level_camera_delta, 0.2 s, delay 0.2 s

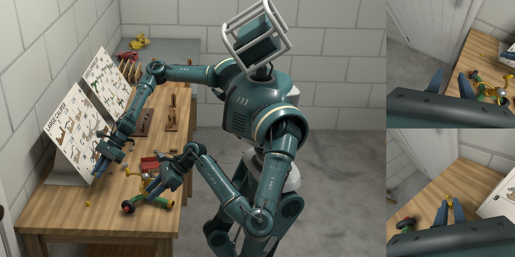R -358 1005 1373, -51 66 -55, -75 -3 66, 14. L -134 925 1158, -70 70 -13, -18 0 98, 36. Base. Camera 1111, 0 51 86, 100 -1 0

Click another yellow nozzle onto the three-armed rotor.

R564446511505500498493 L491501528500506500500 B500500500
